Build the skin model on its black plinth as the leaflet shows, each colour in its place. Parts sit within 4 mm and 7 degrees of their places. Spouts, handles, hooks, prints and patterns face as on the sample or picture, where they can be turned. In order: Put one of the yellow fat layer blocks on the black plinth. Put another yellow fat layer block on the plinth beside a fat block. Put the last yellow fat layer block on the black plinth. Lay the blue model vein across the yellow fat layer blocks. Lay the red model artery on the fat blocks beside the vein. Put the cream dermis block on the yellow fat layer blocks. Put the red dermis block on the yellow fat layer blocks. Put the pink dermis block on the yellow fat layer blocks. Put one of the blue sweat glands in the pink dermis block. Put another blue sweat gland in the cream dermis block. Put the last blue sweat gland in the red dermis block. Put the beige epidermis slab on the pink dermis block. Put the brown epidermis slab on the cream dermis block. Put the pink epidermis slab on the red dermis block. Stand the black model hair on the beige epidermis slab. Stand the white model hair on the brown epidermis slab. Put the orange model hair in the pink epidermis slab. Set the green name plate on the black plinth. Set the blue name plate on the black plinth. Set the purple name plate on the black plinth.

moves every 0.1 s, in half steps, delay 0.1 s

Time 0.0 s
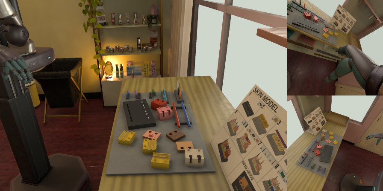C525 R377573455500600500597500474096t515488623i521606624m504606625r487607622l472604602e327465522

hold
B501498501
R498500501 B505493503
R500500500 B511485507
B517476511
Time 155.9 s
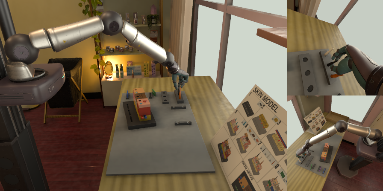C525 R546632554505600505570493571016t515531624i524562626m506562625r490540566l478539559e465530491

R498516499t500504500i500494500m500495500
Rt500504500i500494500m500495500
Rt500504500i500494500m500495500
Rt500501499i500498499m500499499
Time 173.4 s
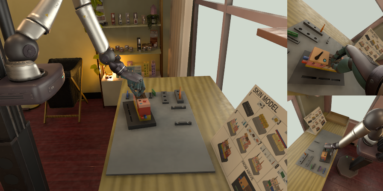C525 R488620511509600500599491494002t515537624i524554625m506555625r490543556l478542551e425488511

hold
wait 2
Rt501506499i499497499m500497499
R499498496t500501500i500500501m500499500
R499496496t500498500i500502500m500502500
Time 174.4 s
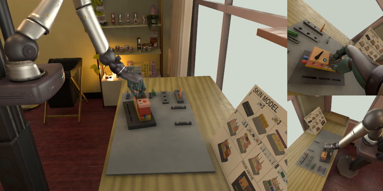C525 R488620511508600500599492494017t515530624i524563626m506562625r490542557l478542551e424488511

R498446499i500501499r500499503l501498506
R500432500r500500502
R505428503500498500500t500501500i500501500m500501500r500499506l501500505
R521438511500494500500t500506499i499499500m500499500r500499505l500500502
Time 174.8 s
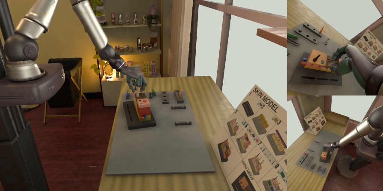C525 R488612511509600500599491494023t515528624i524566625m506566625r490541561l479539557e417482509

R540454520500488500500t501500500i500501500m500501500l500500502
R568472532500480500500t501504499i500498500m500498500l501500500
R590486543500474500500t501508498i500495499m500496499r500500498l501501498
R606494551501468502500t501512497i499494499m500494498r500500497l501500497
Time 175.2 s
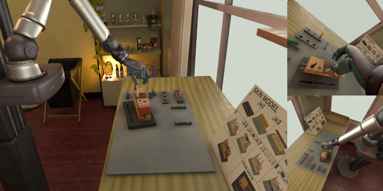C525 R495605515508600500600492501019t516531624i524565625m506565625r490540566l479539559e418481507

R614496557501466502500t499496501i500501500m500501500r500500501l500500501
R619496560500464500500i500503501m500502501r500500502l500500502
R621498559500464500500m500503502l500500502
R621504559500464500500
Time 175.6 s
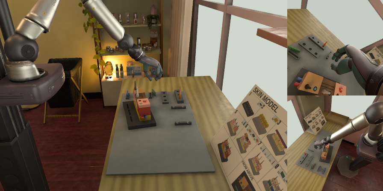C525 R511605523507600501598493517016t515533623i523564625m506564624r490540565l479539559e428485504

R621512559502464499500
R619526560502464499500
R614540557502466499500
R600554550502470499500
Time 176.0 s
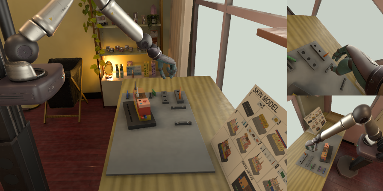C525 R532607534506600502592494538021t515529624i523565625m506565626r490540566l479539560e447498497

R581562541502476499500
R555560527502484499500
R533554514502490499500
R514540507
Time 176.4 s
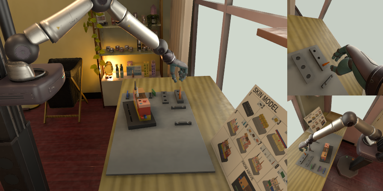C525 R545617541505600503587494550021t515529624i523565625m506565626r490540566l479539560e457512495

R505528503
hold
hold
hold
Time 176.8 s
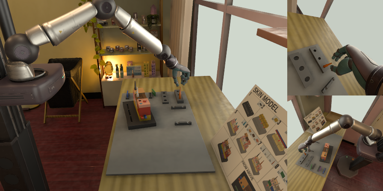C525 R547621542505600503586494551021t515529624i523565625m506565626r490540566l479539560e459515494

hold
hold
R498508499
R498518499500498500500
R498538499
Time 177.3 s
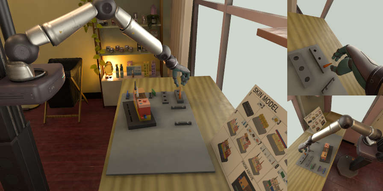C525 R547622542505600503586494551021t515529624i523565625m506565626r490540566l479539560e460516494

R498552499
R498558499
R498556499t500505500i500495500m500495500
R498544499
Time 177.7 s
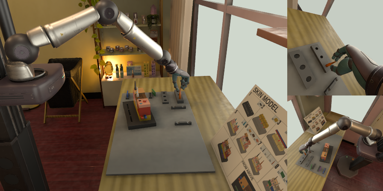C525 R547630542505600503585494551021t515529624i523565625m506565626r490540566l479539560e462523494

R497532497i500495500m500494500
Rt500504500i500495500m500494500
Rt500503500i500495500m500494500
R498502499t500504500i500495500m500494500
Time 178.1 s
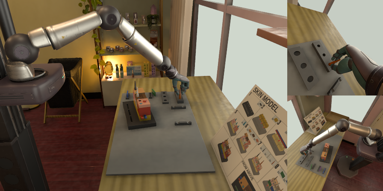C525 R547635542505600503585494552008t515535624i524558626m506557626r490540566l479539560e463526493

R498500499t500499500i500494500
Rt501505499i500498499m500498499
Rt501511496i499496498m500496497r500500498l500500498
R498496499t502516494i498496497m499495496r500500497
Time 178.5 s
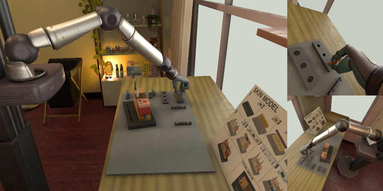C525 R547635542505600503585494551005t515535625i524555626m506554626r490540566l479539560e463526494

R498488499i498494497l501500497
R498476499t501513496i498491497m499494497r500500497
R497464497r500500497l501501497
R495450495
